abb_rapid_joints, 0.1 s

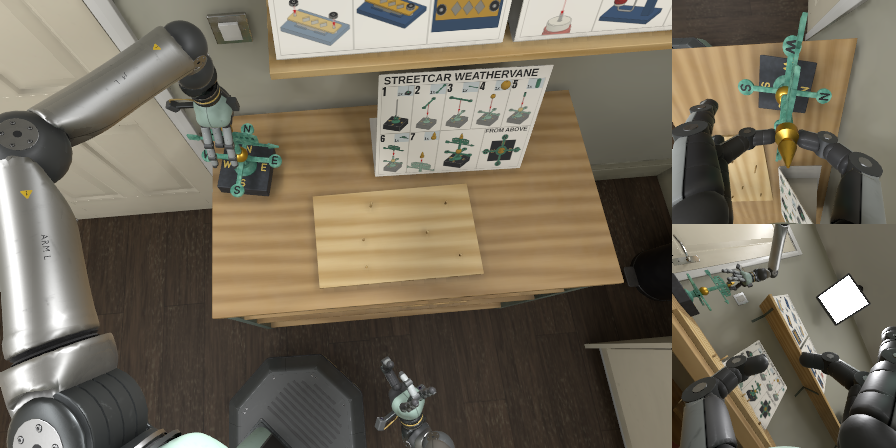R joints 16 14 -59 32 -43 104 -9, 388 -57 949, 36 69 62, -7 -65 76, 32, tips 0 -26 129, 23 102 129, 0 24 131, -23 103 129. L joints 110 62 -131 67 -70 18 -46, 532 586 1100, 2 -2 -100, 78 62 0, 19, tips 0 22 129, 23 -80 145, 0 -15 130, -23 -80 145. Torso joints 926. Base. Camera 335 71 1960, 21 19 -96, 66 -75 -1
T_ROB_R: MoveAbsJ [16.1,14.4,-59.4,31.6,-42.8,104.0,-8.9], vmax, fine, tool0;
T_ROB_R: g_MoveTo 31.9;
T_ROB_R: Set_thumb [0.0,-25.8,128.8];
T_ROB_R: Set_index [23.0,102.3,129.1];
T_ROB_R: Set_middle [0.0,23.7,130.7];
T_ROB_R: Set_ring [-23.0,102.6,129.2];
T_ROB_L: MoveAbsJ [110.1,62.1,-131.4,67.4,-70.2,18.5,-46.2], vmax, fine, tool0;
T_ROB_L: g_MoveTo 18.8;
T_ROB_L: Set_thumb [0.0,21.8,129.2];
T_ROB_L: Set_index [23.0,-79.9,144.5];
T_ROB_L: Set_middle [0.0,-14.7,130.4];
T_ROB_L: Set_ring [-23.0,-80.0,144.5];
Set_torso [926.0];
Set_base [0.0,0.0,0.0];

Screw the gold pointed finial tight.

T_ROB_R: MoveAbsJ [16.1,14.3,-59.4,31.5,-42.7,104.1,-8.9], vmax, fine, tool0;
T_ROB_R: g_MoveTo 32.4;
T_ROB_R: Set_thumb [0.0,-26.0,128.9];
T_ROB_R: Set_index [23.0,102.6,128.8];
T_ROB_R: Set_middle [0.0,23.9,130.6];
T_ROB_R: Set_ring [-23.0,102.6,129.3];
T_ROB_L: MoveAbsJ [110.2,62.7,-131.3,67.7,-70.0,18.1,-72.3], vmax, fine, tool0;
T_ROB_L: g_MoveTo 4.2;
T_ROB_L: Set_thumb [0.0,14.1,125.0];
T_ROB_L: Set_index [23.0,-79.5,144.8];
T_ROB_L: Set_middle [0.0,-1.6,123.2];
T_ROB_L: Set_ring [-23.0,-79.5,144.8];
Set_base [0.0,0.2,0.0];
